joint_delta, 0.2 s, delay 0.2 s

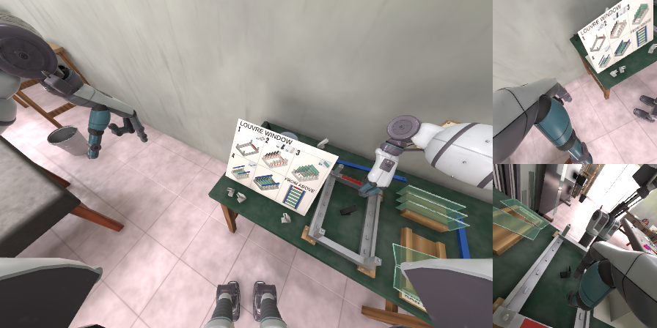R joints 56 77 -66 102 106 -92 -127, 428 -480 126, 6 0 -100, -84 54 -5, 19, tips 22 30 153, 23 86 155, 9 54 92. L joints 48 75 -26 128 85 -96 16, 445 371 365, -37 20 -91, -80 43 42, 85, tips 22 14 152, 22 -130 153, 9 -54 93. Torso joints 558. Base. Head 0 54. Camera 115 0 728, 58 0 -81, 0 -100 0

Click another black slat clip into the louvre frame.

R494501523438539571582499t500500500i500500500m500500500 Lt500500500i500500500m500500500 B500500500
